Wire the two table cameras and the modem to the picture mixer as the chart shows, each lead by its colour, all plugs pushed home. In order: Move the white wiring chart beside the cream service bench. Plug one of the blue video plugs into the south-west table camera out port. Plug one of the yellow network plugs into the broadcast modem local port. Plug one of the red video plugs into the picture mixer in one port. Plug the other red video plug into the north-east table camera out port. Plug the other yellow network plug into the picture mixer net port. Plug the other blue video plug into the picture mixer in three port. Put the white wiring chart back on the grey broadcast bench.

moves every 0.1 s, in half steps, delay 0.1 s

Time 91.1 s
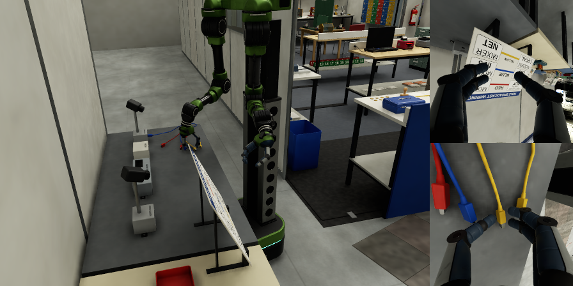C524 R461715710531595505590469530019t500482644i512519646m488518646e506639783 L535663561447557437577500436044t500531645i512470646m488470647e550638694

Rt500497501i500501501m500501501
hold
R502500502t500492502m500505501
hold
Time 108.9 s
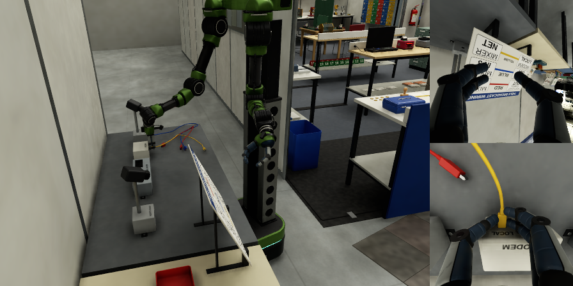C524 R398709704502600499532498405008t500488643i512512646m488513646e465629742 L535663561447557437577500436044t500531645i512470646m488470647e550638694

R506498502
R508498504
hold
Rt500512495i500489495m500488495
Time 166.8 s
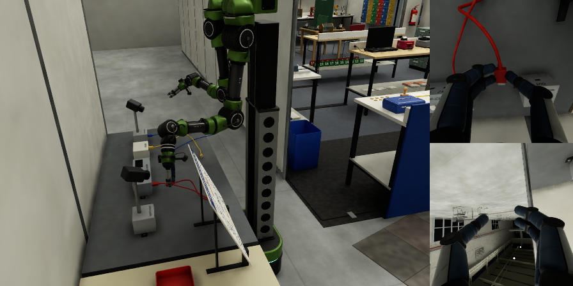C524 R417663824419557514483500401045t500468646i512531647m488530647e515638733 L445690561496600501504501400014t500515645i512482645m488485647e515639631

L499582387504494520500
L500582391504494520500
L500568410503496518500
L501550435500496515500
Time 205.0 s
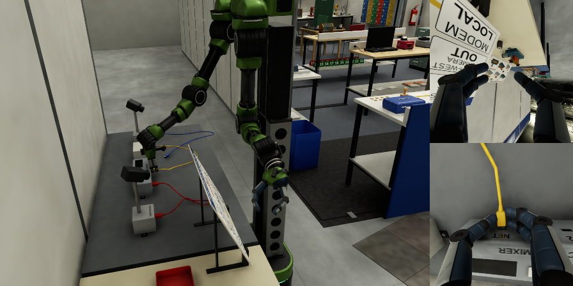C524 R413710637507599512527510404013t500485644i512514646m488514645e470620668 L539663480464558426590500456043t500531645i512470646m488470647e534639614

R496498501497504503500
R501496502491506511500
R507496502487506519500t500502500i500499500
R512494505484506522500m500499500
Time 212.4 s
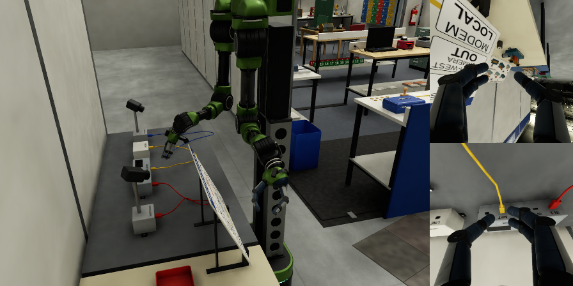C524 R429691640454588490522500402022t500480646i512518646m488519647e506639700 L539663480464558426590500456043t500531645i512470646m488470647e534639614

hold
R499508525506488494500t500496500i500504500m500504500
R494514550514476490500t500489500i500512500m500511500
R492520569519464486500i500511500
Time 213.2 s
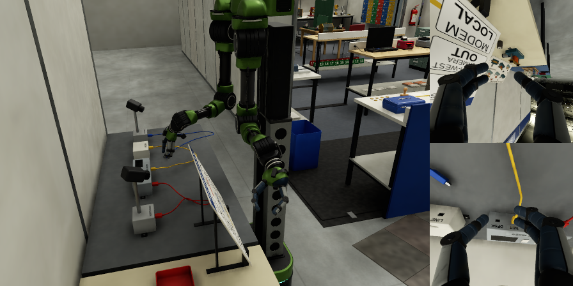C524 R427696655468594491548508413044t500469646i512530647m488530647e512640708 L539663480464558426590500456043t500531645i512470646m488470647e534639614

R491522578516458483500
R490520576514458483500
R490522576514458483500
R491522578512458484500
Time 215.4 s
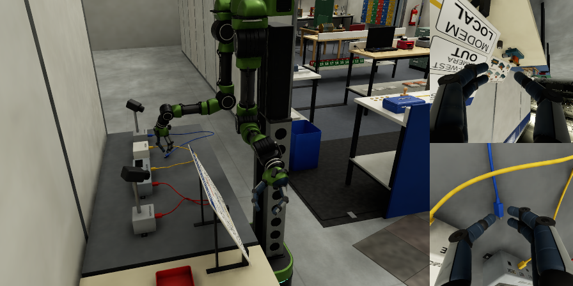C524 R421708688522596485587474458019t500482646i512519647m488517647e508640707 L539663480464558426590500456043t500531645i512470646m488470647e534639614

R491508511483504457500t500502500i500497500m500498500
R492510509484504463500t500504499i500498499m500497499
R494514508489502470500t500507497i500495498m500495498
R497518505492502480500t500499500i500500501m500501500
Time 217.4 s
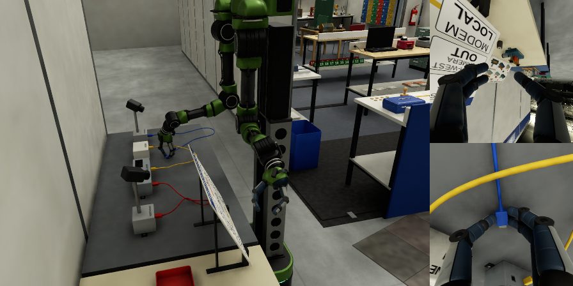C524 R424716688500600493588497453017t500483645i512517647m488517647e518640710 L539663480464558426590500456043t500531645i512470646m488470647e534639614

Rt500500501m500494498
R501510502
Rt500502500
Rm500495498
Rt500510496i500492497m500490496
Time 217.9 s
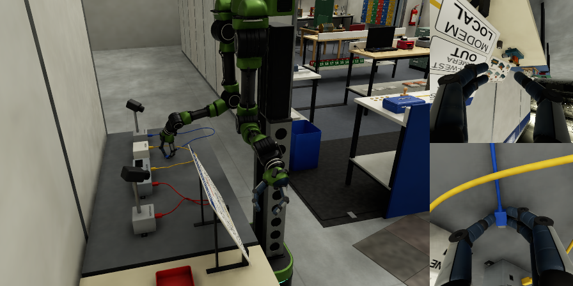C524 R424716687497600494588500453016t500482645i512516646m488515647e520639711 L539663480464558426590500456043t500531645i512470646m488470647e534639614

Rt500520491i500485494m500483493
Rt500528486i500479491m500478490
Rt500526486
R501500502t500526487m500478490
R501488502
R501474502m500477490
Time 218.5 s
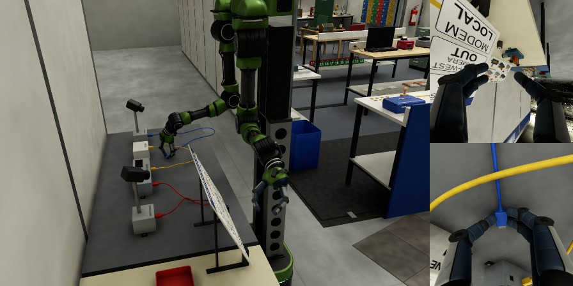C524 R424716687497600494588500453015t500484644i512516646m488515647e520640711 L539663480464558426590500456043t500531645i512470646m488470647e534639614

R501462502
R503464501
R503476501
hold
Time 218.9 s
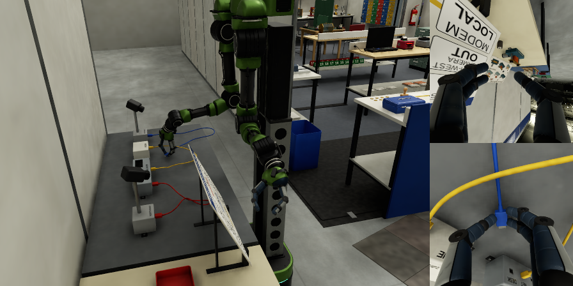C524 R424711688497600494588500453015t500484644i512516646m488515647e521639711 L539663480464558426590500456043t500531645i512470646m488470647e534639614

hold
hold
hold
R518478471496494501500
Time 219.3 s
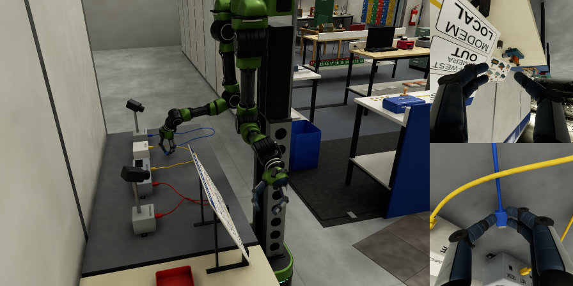C524 R424710688497600494588500453015t500484644i512516646m488515647e521639711 L539663480464558426590500456043t500531645i512470646m488470647e534639614

R537460443493488504500
R552448419491486505500
R556448411491488505500
R554458404492498502500
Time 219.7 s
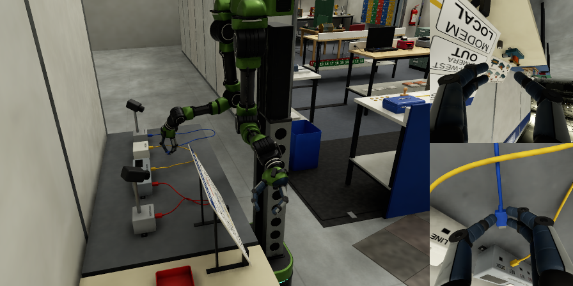C524 R429704678495599491591500458015t500484644i512516646m488515647e525639715 L539663480464558426590500456043t500531645i512470646m488470647e534639614

R552470396496508499500
R547482389497518499500t500524488i500478491
R544492386499526498500
R542498386501532497500
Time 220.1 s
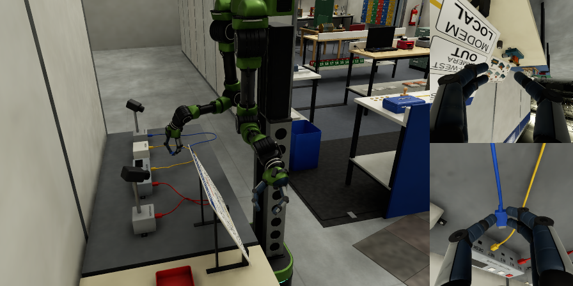C524 R438700661494599489589500454015t500484644i512516646m488515647e520639716 L539663480464558426590500456043t500531645i512470646m488470647e534639614

R537498390501534497500
R527500399501536497500
R516502411503540497500
R501506429503544495500
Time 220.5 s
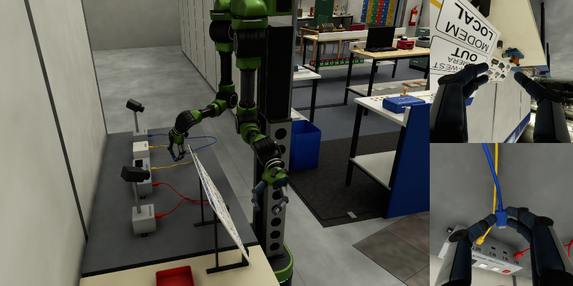C524 R443700644493599491578500437015t500484644i512516646m488515647e510640706 L539663480464558426590500456043t500531645i512470646m488470647e534639614

R486508441503546495500
R476510451501548496500
R471512454501550497500
R464514459501548497500
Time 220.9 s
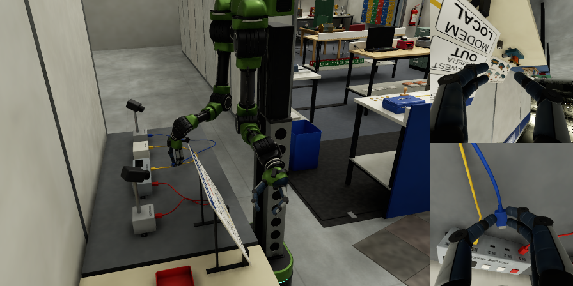C524 R441702633493600494559499419015t500484644i512516646m488515647e501638693 L539663480464558426590500456043t500531645i512470646m488470647e534639614

R453516462501546497500
R434520468500544500500
R418524473500542500500
R421520481499534503500
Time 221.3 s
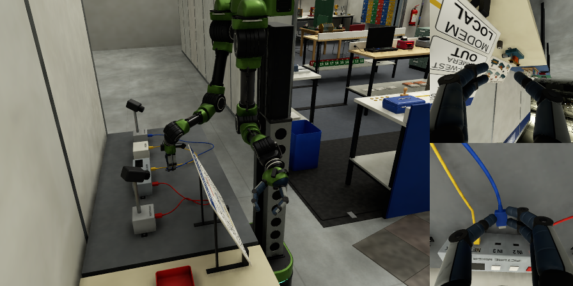C524 R432705627493600497536500407015t500484644i512516646m488515647e491633680 L539663479464558426590500456043t500531645i512470646m488470647e534639614

R436516488499524503500
R463508497499514503500
R483502499
hold
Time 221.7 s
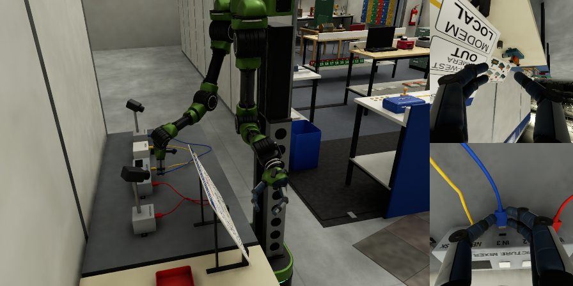C524 R422708625492600498523500403015t500484644i512516646m488515647e484629674 L539663479464558426590500456043t500531645i512470646m488470647e534639614

hold
hold
hold
hold
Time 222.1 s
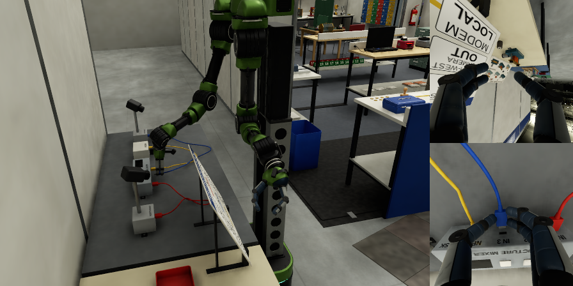C524 R422708625491600498522499402015t500484644i512516646m488515647e483628673 L539663480464558426590500456043t500531645i512470646m488470647e534639614

hold
hold
hold
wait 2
Rt500524489i500478489m500476489
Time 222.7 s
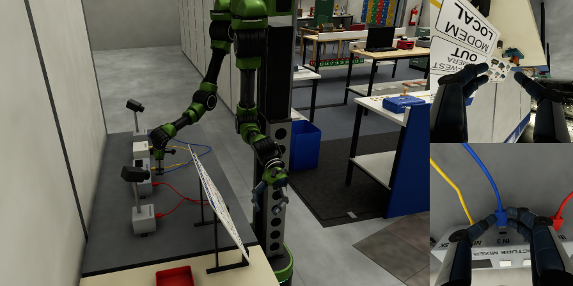C524 R422708624491600498522499402015t500484644i512516646m488515647e483628673 L539663480464558426590500456043t500531645i512470646m488470647e534639614

hold
hold
hold
hold
hold
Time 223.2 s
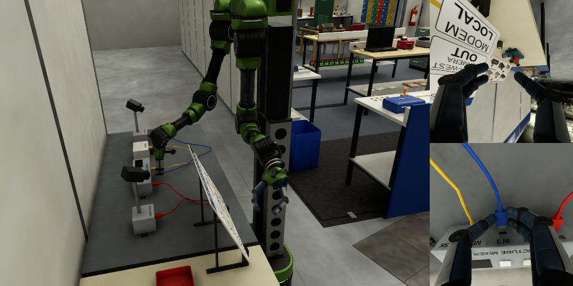C524 R422708624491600498522499402015t500484645i512515646m488515647e483628673 L539663479464558426590500456043t500531645i512470646m488470647e534639614

hold
hold
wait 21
R500500500508502498500
R497500499515504495500
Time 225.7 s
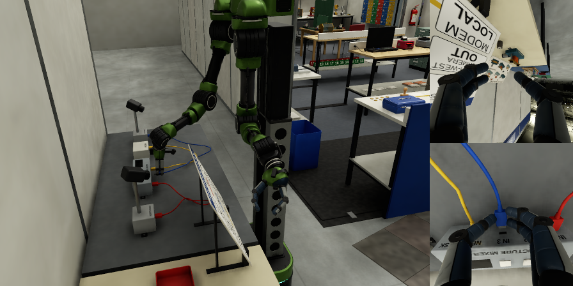C524 R422708625492600498522500402015t500483645i512515646m488515647e483628673 L539663480464558426590500456043t500531645i512470646m488470647e534639614

R497498499517506495500
R500496500515504495500
R501496502
hold
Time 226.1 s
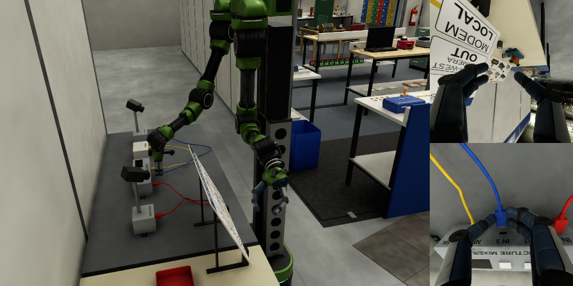C524 R421708624494600507520508402015t500483645i512515646m488515647e479624667 L539663479464558426590500456043t500531645i512470646m488470647e534639614

hold
hold
hold
hold
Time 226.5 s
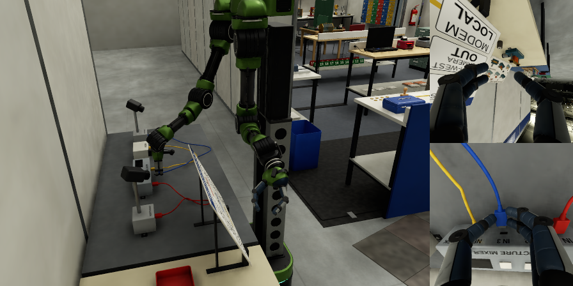C524 R421708624495600508520509402015t500483645i512515646m488515647e478623666 L539663480464558426590500456043t500531645i512470646m488470647e534639614

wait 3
R498500501498502501500
R493500498496502501500
R489498497
R489498497496500501500
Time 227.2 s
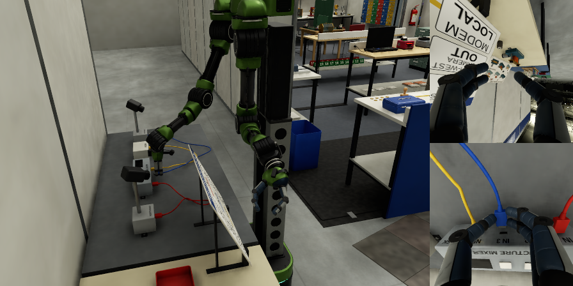C524 R421708624494600507519508402015t500483645i512515646m488515647e478623666 L539663480464558426590500456043t500531645i512470646m488470647e534639614

R489498499
R490498501
R492498500
R492498500
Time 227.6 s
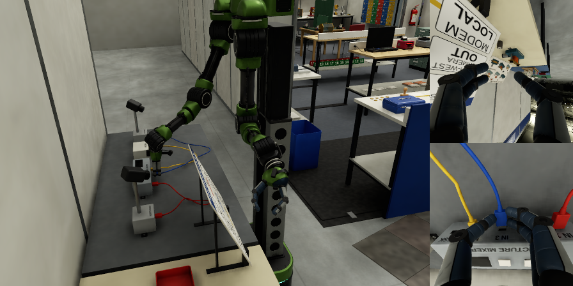C524 R419708623494600506519507402015t500483645i512515646m488515647e476622665 L539663479464558426590500456043t500531645i512470646m488470647e534639614

R492498500
R492498500t500523490i500478490
R492498500
R489498499
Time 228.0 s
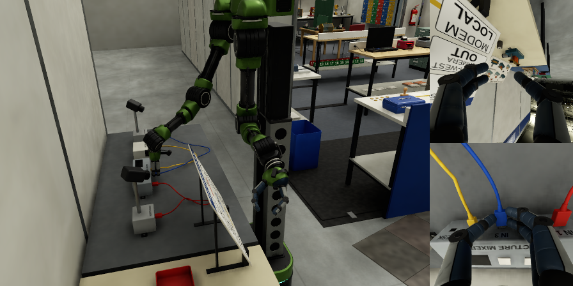C524 R418708623494600506519507402015t500483645i512515646m488515647e475621664 L539663480464558426590500456043t500531645i512470646m488470647e534639614

hold
hold
hold
hold
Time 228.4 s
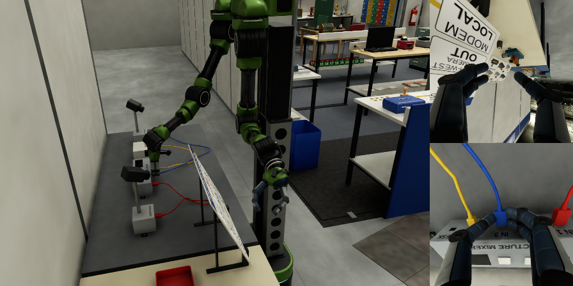C524 R417708623495600506519507402015t500483645i512515646m488515646e475620664 L539663480464558426590500456043t500531645i512470646m488470647e534639614

R487498498
R480498498498498501500
R476498497498496501500
R474500498499494503500
R476498497t500527486i500481492m500479491
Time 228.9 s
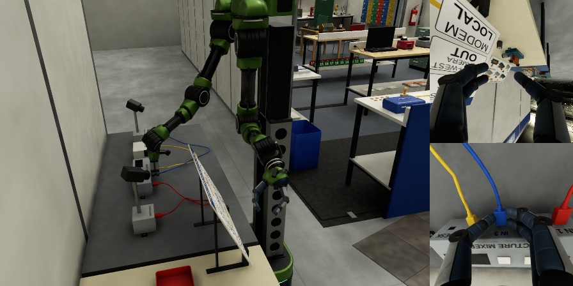C524 R416708623495600506521506402015t500483645i512515646m488514646e473619663 L540663480464557426590500456043t500531645i512470646m488470647e534639614

R479498498
R482498497
R485498498499502503500
R491498499499504503500
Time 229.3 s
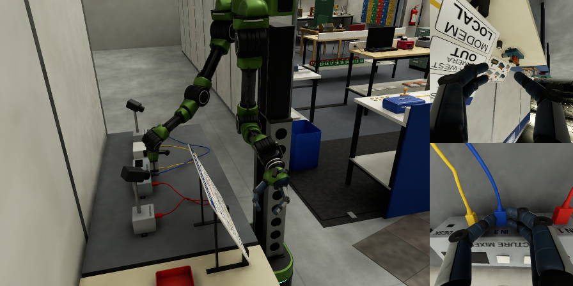C524 R416708623495600506523507403015t500483645i512515646m488515646e473619663 L540663480464557426590500456043t500531645i512470646m488470647e534639614

R496498499
R502498499500506500500
R509498501500508500500
hold
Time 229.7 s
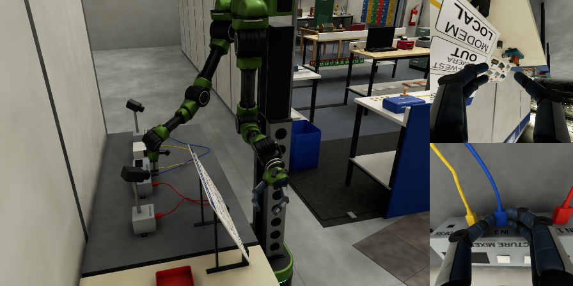C524 R416708623494600505521506402015t500483645i512515646m488515646e474620664 L539663480464558426590500456043t500531645i512470646m488470647e534639614

hold
hold
hold
Rt500514494i500490496m500489496
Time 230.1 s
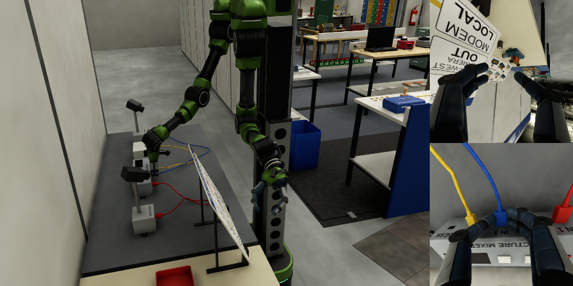C524 R416708623494600505519506402015t500483645i512515646m488515646e475620664 L539663479464558426590500456043t500531645i512470646m488470647e534639614

Rt500499500i500499500m500499500
Rt500499500i500501500m500501500
Rt500498500i500503500m500503500
Rt500498500i500504500m500504500
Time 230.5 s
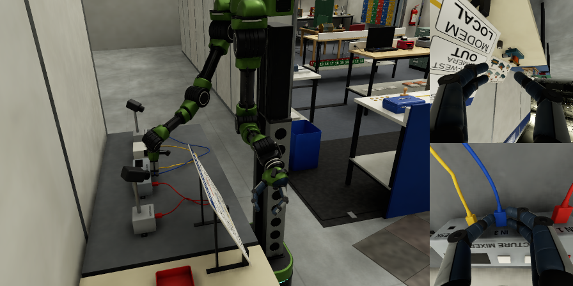C524 R416708623494600505519507402019t500480645i512516646m488516647e475620664 L539663479464558426590500456043t500531645i512470646m488470647e534639614

Rt500498500i500504500m500504500
Rt500498500
hold
hold
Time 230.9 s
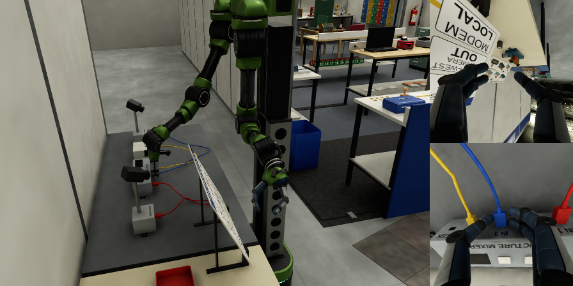C524 R417708623494600506519507402026t500478645i512520646m488520647e475620664 L539663479464558426590500456043t500531645i512470646m488470647e534639614

Rm500502500
R501498502i500501500
hold
R499498503
Ri500501500
R501492502
R503486501
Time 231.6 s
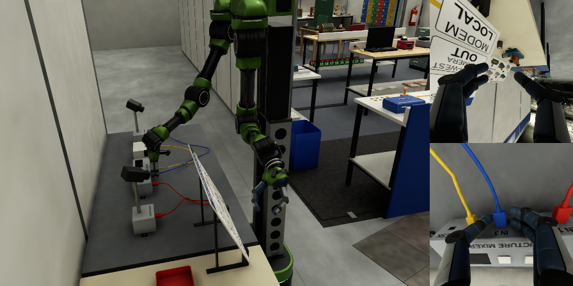C524 R416708623495600506519507402028t500477645i512521646m488522647e474620664 L539663479464558426590500456043t500531645i512470646m488470647e534639614

R505478503499500503500
R510470505
R517464507498500507500m500500499
R528460508498500513500
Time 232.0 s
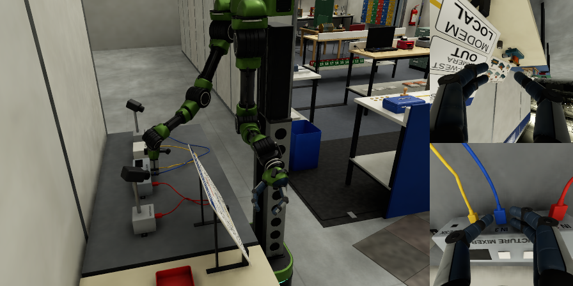C524 R417704623493600505519506402028t500477645i512522646m488522647e477623667 L539663479464558426590500456043t500531645i512470646m488470647e534639614

R541456510495500525500
R552452513494500533500
R562450517492500540500
R566448517490500543500
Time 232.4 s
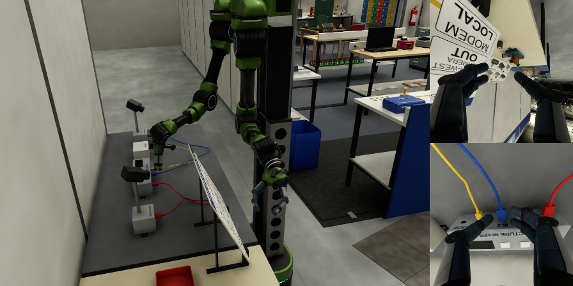C524 R423697624480598502518506402028t500477645i512522646m488522646e490632677 L539663479464558426590500456043t500531645i512470646m488470647e534639614

R557456516492500536500
R537472512494500523500
hold
R505496503499502504500
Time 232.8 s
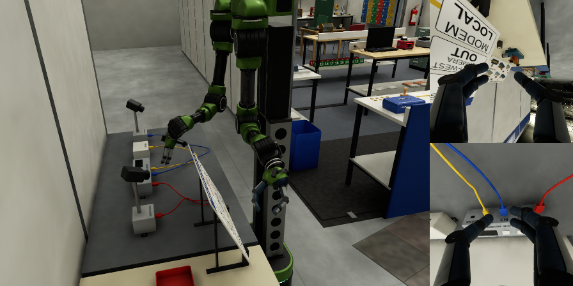C524 R431690626462593498517505402028t500477645i512522646m488522646e498636685 L539663480464558426590500456043t500531645i512470646m488470647e534639614

R501498502
hold
E502500
E519496
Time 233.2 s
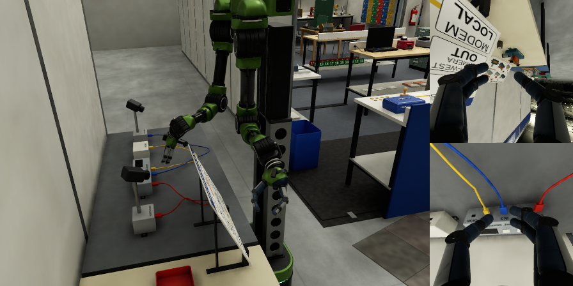C524 R431690626461592498516505401028t500477645i512522646m488522646e498636685 L539663479464558426590500456043t500531645i512470646m488470647e534639614

E548490
E578484
E595480
E591481
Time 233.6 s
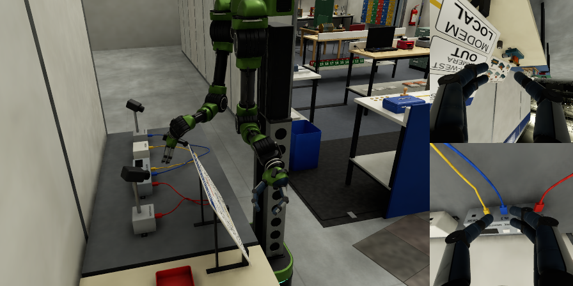C524 R431690626461592498516505401028t500477645i512522646m488522646e498636685 L539663480464558426590500456043t500531645i512470646m488470647e534639614

E567486
hold
hold
hold
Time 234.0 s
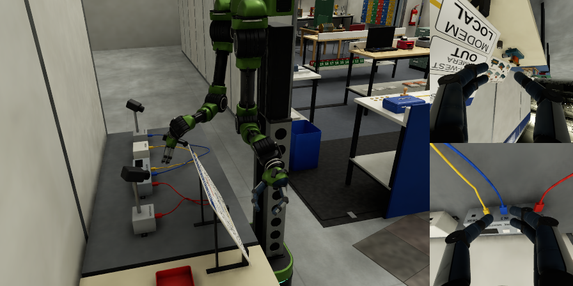C524 R431690626461592499516505401028t500477645i512522646m488522646e498636685 L539663479464558426590500456043t500531645i512470646m488470647e534639614

hold
hold
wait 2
B498502500
B491508500
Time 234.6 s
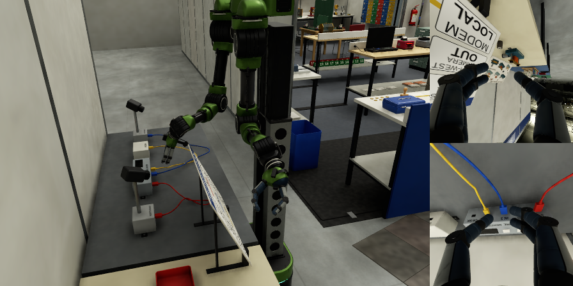C524 R431690626461592498516505401028t500477645i512522646m488522646e499636684 L539663479464558426590500456043t500531645i512470646m488470647e534639613

B482515500
B474522500
B467528500
B460534500
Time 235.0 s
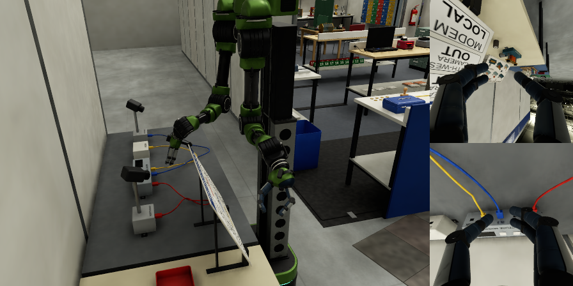C524 R441690621461592498516505401028t500477645i512522646m488522646e511636678 L549662475465557426590500456043t500531645i512470646m488470647e546639607

B455538500
B452540499
B451541499
B451542500
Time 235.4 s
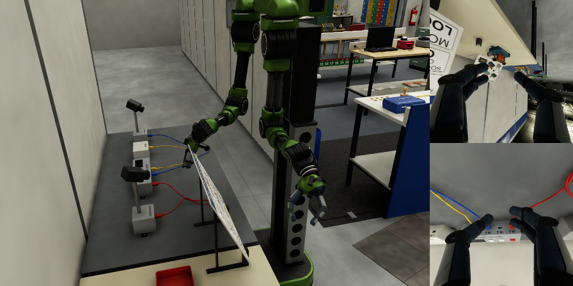C524 R465690608461592499516505401028t500477645i512522646m488522646e535636665 L573663462464558427590500456043t500531645i512470646m488470647e570639594

B452541500
B456537500
B461533500
B466529500
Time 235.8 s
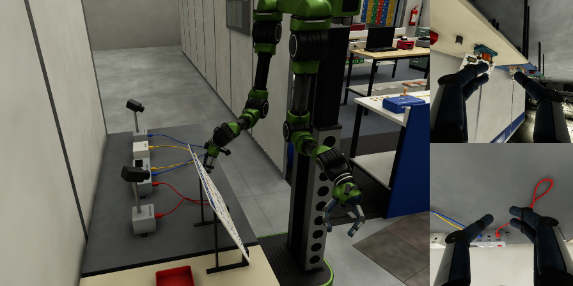C524 R489690596461592499516505401028t500477645i512522646m488522646e558636653 L597663449464558427590500456043t500531645i512470646m488470647e593639582

B473523499
B482515500
B490508500
hold
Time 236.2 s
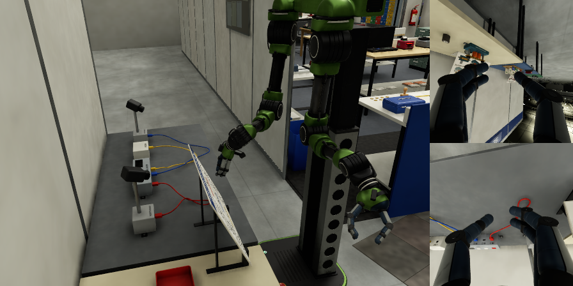C524 R501690589461592499516505401028t500477645i512522646m488522646e568636648 L609663443464557427590500456043t500531645i512470646m488470647e603639577

hold
hold
hold
hold
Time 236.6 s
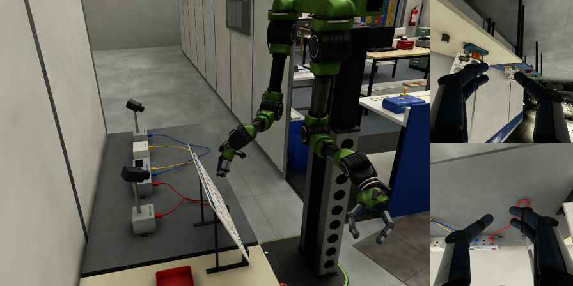C524 R500690590461592498516505401028t500477645i512522646m488522646e568636648 L608663443464558426590500456043t500531645i512470646m488470647e603639577

hold
hold
hold
hold
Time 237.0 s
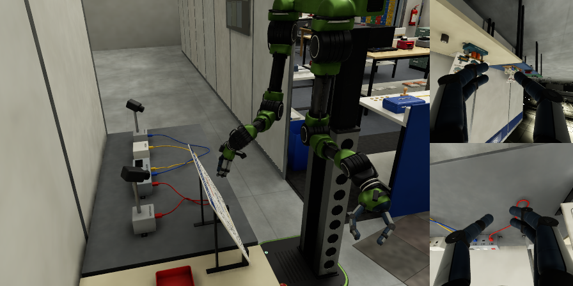C524 R501690589461592499516505401028t500477645i512522646m488522646e568636648 L609663442464558427590500456043t500531645i512470646m488470647e603639577

R496456489489492502500t500495500i500505500m500505500
R495414474479482504500t500491500i500509500m500509500
R493382464472474506500
R490374459469472510500t500495500
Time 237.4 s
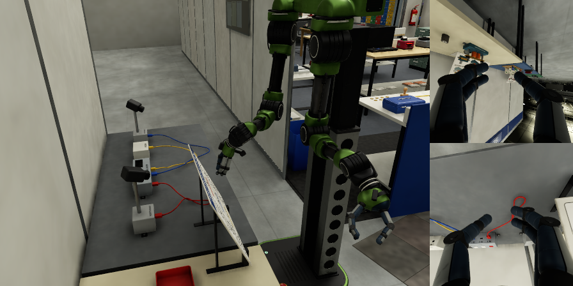C524 R500682587461591490522499402039t500471645i512528646m488528646e569637650 L608663443464558427590500456043t500531645i512470646m488470647e603639577

R487374454467470513500
R486380450466468517500 L502498502
R486384448467468522500
R485386444468468524500
